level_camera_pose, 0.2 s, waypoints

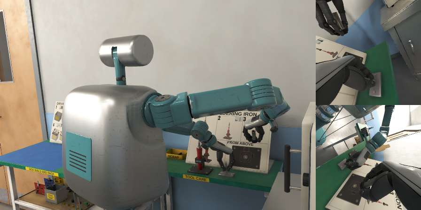R 407 405 1311, 19 88 44, -84 -8 53, 21, tips 15 26 124, 22 63 126, 4 61 125. L 285 549 1344, 5 100 1, -100 5 -5, 3, tips 15 -38 125, 21 -54 125, 4 -57 126. Base. Camera 586, -1 17 99, 100 7 0
R602601578519588544416492553021t500500500i500500500m500500500 L571637586505600501400505495003t500500500i500500500m500500500 B500500500

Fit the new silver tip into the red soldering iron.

R602601578519588544416492553006t501508498i500492497m500498499 L571637586505600501400505494000t501492497i500506498m500502499
